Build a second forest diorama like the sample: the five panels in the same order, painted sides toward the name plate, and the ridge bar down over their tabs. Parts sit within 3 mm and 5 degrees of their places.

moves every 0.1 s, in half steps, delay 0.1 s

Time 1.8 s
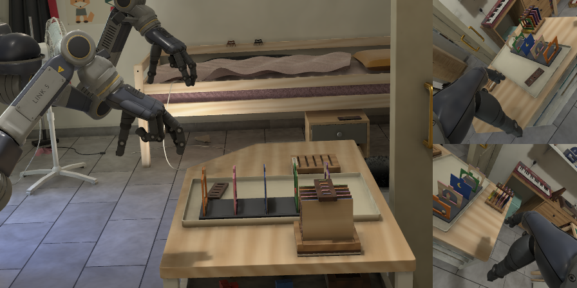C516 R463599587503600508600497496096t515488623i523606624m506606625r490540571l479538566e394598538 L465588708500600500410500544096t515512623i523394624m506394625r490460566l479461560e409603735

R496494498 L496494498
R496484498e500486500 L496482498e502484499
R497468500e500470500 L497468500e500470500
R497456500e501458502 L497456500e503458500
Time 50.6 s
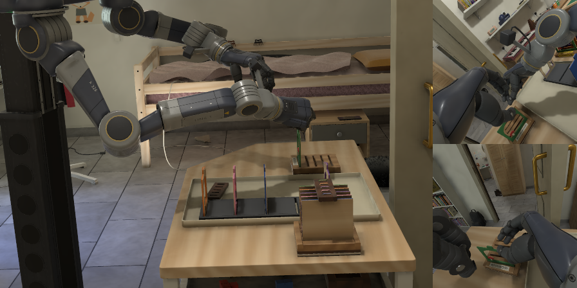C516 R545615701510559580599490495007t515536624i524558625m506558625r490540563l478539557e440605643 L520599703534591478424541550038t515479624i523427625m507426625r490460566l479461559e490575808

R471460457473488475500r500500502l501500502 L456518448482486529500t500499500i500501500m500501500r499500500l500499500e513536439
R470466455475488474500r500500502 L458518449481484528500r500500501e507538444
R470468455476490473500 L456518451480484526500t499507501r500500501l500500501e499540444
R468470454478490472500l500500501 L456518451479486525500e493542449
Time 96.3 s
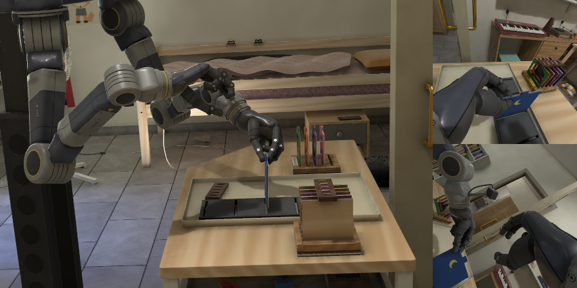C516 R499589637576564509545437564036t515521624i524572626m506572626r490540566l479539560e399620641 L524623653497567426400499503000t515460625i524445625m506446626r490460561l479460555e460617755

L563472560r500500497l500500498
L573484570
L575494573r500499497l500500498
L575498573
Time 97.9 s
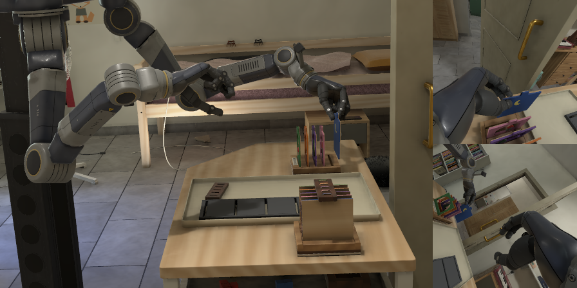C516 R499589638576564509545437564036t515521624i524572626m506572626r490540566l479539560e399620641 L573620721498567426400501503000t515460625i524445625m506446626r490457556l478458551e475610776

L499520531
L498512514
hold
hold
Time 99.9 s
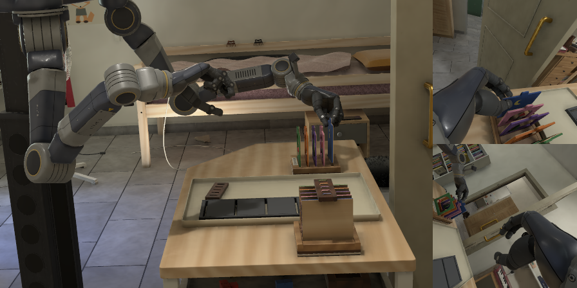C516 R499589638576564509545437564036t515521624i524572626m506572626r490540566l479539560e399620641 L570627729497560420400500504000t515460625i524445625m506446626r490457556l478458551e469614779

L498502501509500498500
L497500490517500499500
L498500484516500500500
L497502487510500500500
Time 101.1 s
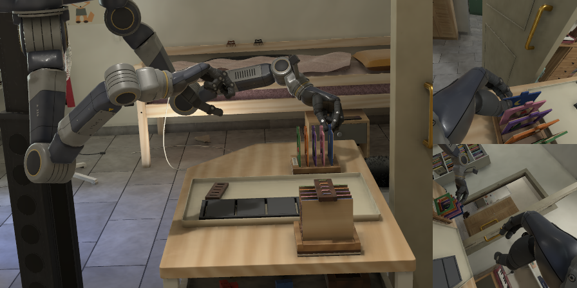C516 R499589638576564509545437564036t515521624i524572626m506572626r490540566l479539560e399620641 L570629727497568427400501504001t514461625i524445625m506445626r490457556l478458551e470613778

L498496501t500503500i500497500m500497500
L498490501t500504500i500496500m500496500
L498484501i500498500r500501502l500501501
L498470501m500499499r500504504l501502505
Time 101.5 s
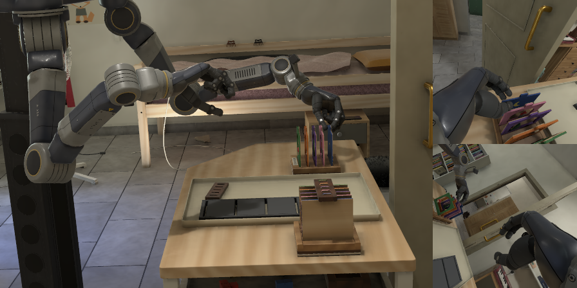C516 R499589638576564509545437564036t515521624i524572626m506572626r490540566l479539560e399620641 L570628726497568427400501504009t514465625i524441625m506441626r490457556l478458551e470613778

L498458501t501500499r500501505l500501503
L497470500r500501503l501502505
L497488500r500499504l500501504
hold
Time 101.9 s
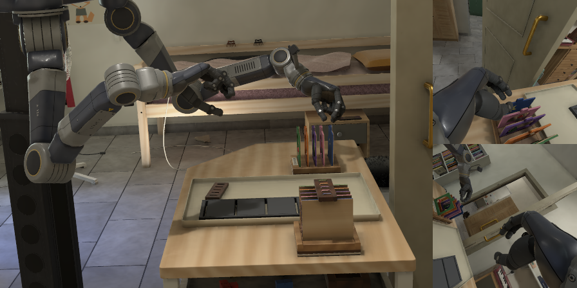C516 R499589638576564509545437564036t515521624i524572626m506572626r490540566l479539560e399620641 L569622726497568427400501504009t515465624i524441625m506441625r490459562l479461557e471612779

L498498501r500499503l500500502
L497494500t500505500i500495500m500495500r500500502
L493476498t500513500i500487500m500486500l501500501
L481458489503500500500t500521500i500479500m500479500r500501501
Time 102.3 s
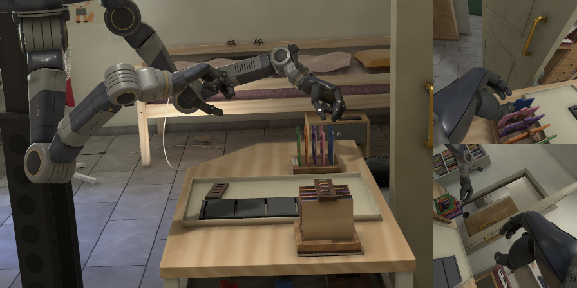C516 R499589638576564509545438564036t515521624i524572626m506572626r490540566l479539560e399620641 L569619726497568427400501504020t515471624i524436625m506435625r490459565l478461559e472612779

L451464470507502499500t500524500i500476500m500476500r500501501
L423480451514504499500
L410490441522504498500e471520492
L406494436527506499500
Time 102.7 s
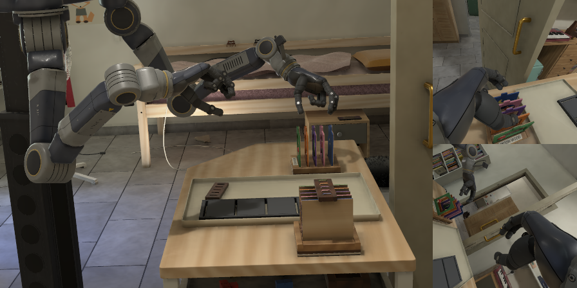C516 R499589638576564509545437564036t515521624i524572626m506572626r490540566l479539560e399620641 L555614717497576435400501506066t515494624i524412625m506412625r490460566l479461559e467616777

L406498436527506499500
L408498438527506499500
L406500439529508498500
L408502438529508498500
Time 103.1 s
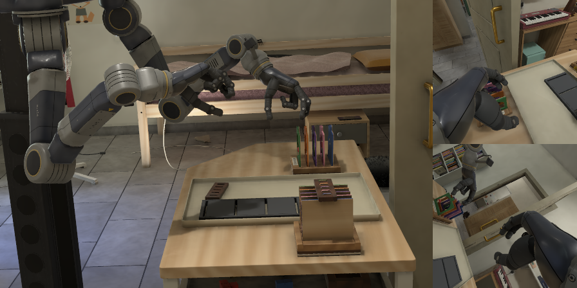C516 R499589638576564509545437564036t515521624i524572626m506572626r490540566l479539560e399620641 L537614705496587450400501510068t515495624i524412625m506412625r490460566l479461559e464618774

L408506438529506498500
L408508438529506498500
L408514438529506498500
L409520439530506496500e519486460
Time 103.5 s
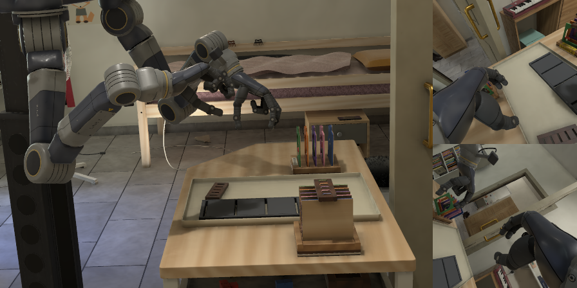C516 R499589638576564509545437564036t515521624i524572626m506572626r490540566l479539560e399620641 L516617692496596471401500515068t515495624i524412625m506412625r490460566l479461559e464617767

L411532443529506495500e515484458
L417544446528506496500
L432560456523506497500
L450568468519504498500
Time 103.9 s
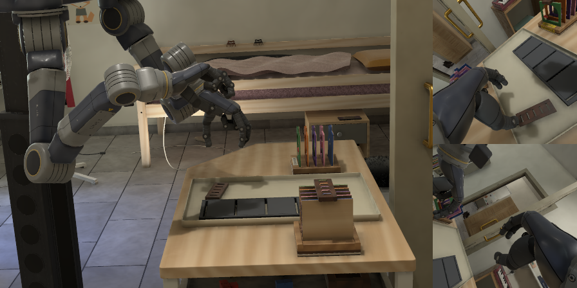C516 R499589637576564509545437564036t515521624i524572626m506572626r490540566l479539560e399620641 L496627679499600495402500519068t515495624i524412625m506412625r490460566l479461559e466614756

L468560482512502499500
L485546494
L496526501
L500508503
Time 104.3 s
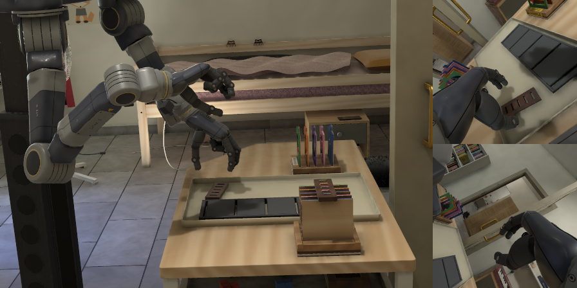C516 R499589638576564509545437564036t515521624i524572626m506572626r490540566l479539560e399620641 L492638676500600500402500520068t515495624i524412625m506412625r490460566l479461559e463616755

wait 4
L500498503
hold
L500498503
hold
hold
L504532502500502500500t500494500i500506500m500505500
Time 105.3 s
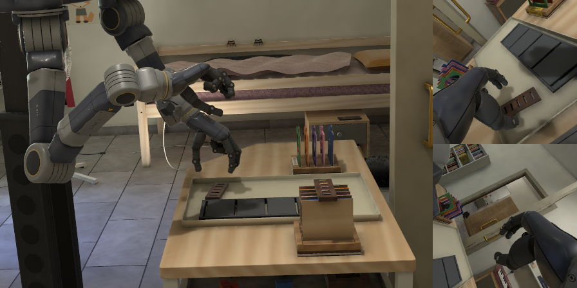C516 R499589637576564509545437564036t515521624i524572626m506572626r490540566l479539560e399620641 L492638677500600500402500520068t515495624i524412625m506412625r490460566l479461559e463616755

L508562501
L504556502t500494500i500506500m500505500
L500538503t500495500i500505500m500505500
L500526503t500496500i500505500m500505500
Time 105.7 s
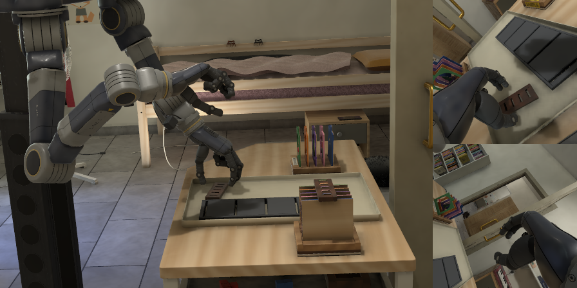C516 R499589638576564509545437564036t515521624i524572626m506572626r490540566l479539560e399620641 L493649676500600500402500521056t515489624i524418625m506417625r490460566l479461559e459618758

L498516504t500496500i500505500m500505500
L498508501t500496500i500505500m500505500
L498502501t500496500i500505500m500505500
Lt500496500i500505500m500505500
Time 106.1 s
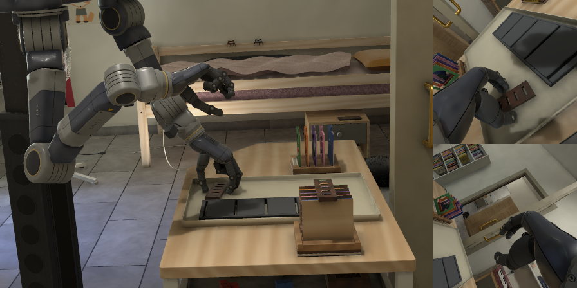C516 R499589638576564509545437564036t515521624i524572626m506572626r490540566l479539560e399620641 L493652676500600500402500521045t515484624i524425625m506424625r490460566l479461559e459619759

Lt500496500i500505500m500505500
Lt500496500i500505500m500505500
Lt500496500i500505500m500505500
Lt500496500i500505500m500505500
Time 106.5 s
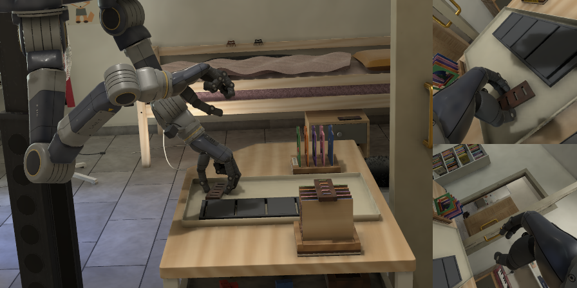C516 R499589638576564509545437564036t515521624i524572626m506572626r490540566l479539560e399620641 L493652676500600500402500521035t515480624i524430625m506430625r490460566l479461559e459619759

Lt499500500i500501500m501500500
Lt500495499i499502499m500501499
Lt501490498i499503499m500503499r500500497l500500497
hold
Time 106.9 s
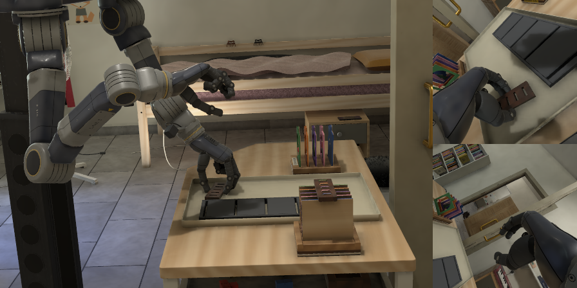C516 R499589638576564509545437564036t515521624i524572626m506572626r490540566l479539560e399620641 L493652676500600500402500521033t515479624i524432625m507431625r490460566l479461559e459619759

Li500505499m500504499r500500497
L500496503r500500497l501499498
L500482503l501499498e512496499
L500464503500502500500r500500497l501499498e519492495
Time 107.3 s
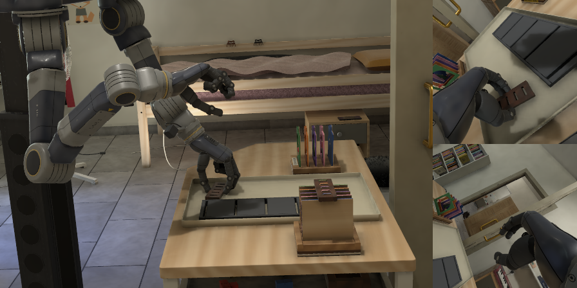C516 R499589638576564509545437564036t515521624i524572626m506572626r490540566l479539560e399620641 L493651677500600500402500521032t515478624i524432625m507431625r490460561l479460556e459618759

L504442505500506500500r500500497l500500498
L509426508500512500500
L518424514500522500500r500499498l500500498
L526432520500530500500
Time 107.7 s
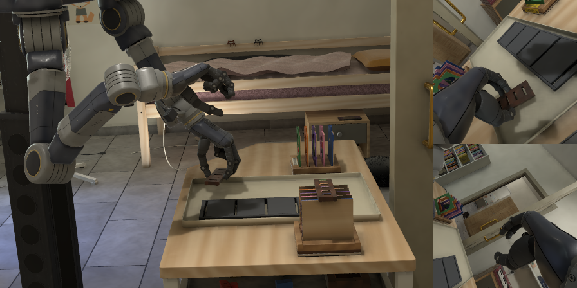C516 R499589637576564509545437564036t515521624i524572626m506572626r490540566l479539560e399620641 L494640677500600500403500526032t515478624i524432625m507431625r491460559l479460553e463617758

L534440524500534500500
L539448527500536500500m499505499r499499499l500499499
L544456529500536500500
L548462531500534500500
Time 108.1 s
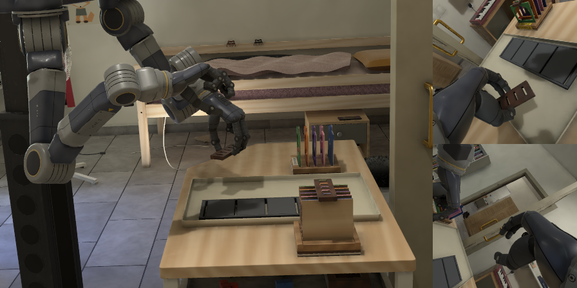C516 R499589638576564509545437564036t515521624i524572626m506572626r490540566l479539560e399620641 L503625683500600501415500552032t515479624i524432625m506431625r490458557l479459552e469614763

L553466535500534500500r500499499
L554472536498536501500e529482533
L555478538498536501500e529480533
L558480538499534498500e527478527
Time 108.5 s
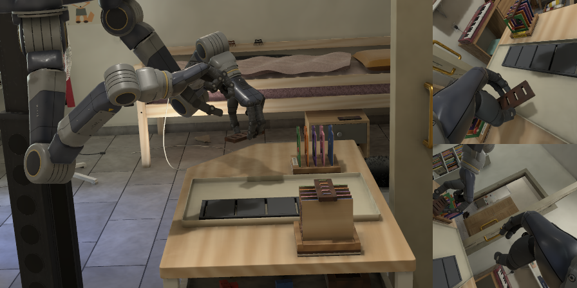C516 R499589638576564509545437564036t515521624i524572626m506572626r490540566l479539560e399620641 L515619690499600500432499573032t515479624i524432625m506432625r490458556l478459551e475610770

L557484537499534498500
L555488538500536500500
L558490538500536500500
L558492538499534498500
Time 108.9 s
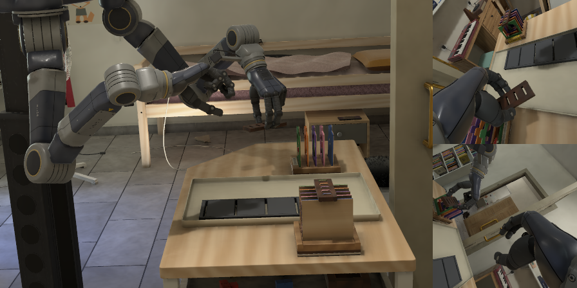C516 R499589638576564509545437564036t515521624i524572626m506572626r490540566l479539560e399620641 L528616698500600500455500589032t515479624i524432625m506432625r490458556l478459551e481604775

L558494538500534500500
L558496538500534500500
L557498537499534498500
L558500538499534498500
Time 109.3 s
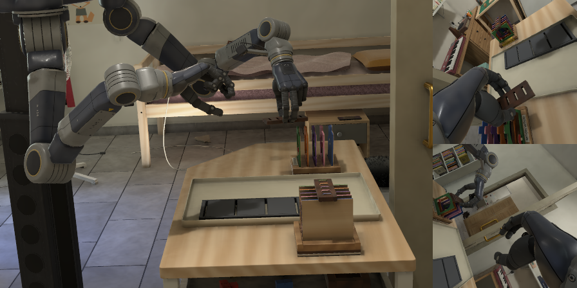C516 R499589638576564509545437564036t515521624i524572626m506572626r490540566l479539560e399620641 L540615705499600500476500597032t515479624i524432625m506432625r490458556l478459551e486599777

L559500540502532499500
L558502538502526499500
L545508531500516500500
L530512522499506498500
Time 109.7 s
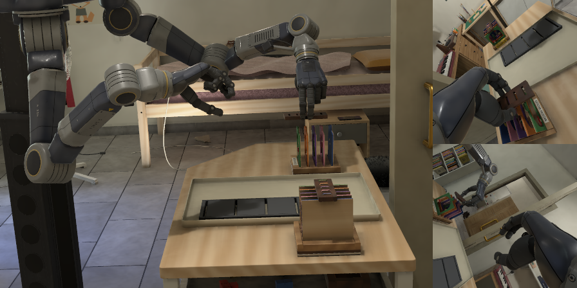C516 R499589638576564509545437564036t515521624i524572626m506572626r490540566l479539560e399620641 L554615713500600500500500600032t515479624i524432625m506432625r490458556l478459551e494587775

L514508512500502497500
L504502505
hold
hold
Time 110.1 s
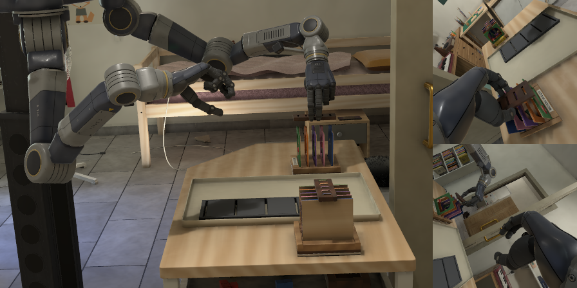C516 R499589638576564509545437564036t515521624i524572626m506572626r490540566l479539560e398620641 L559617716500600500503500600032t515479624i524432625m506432625r490458556l478459551e496584774

hold
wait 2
L496500501
hold
hold
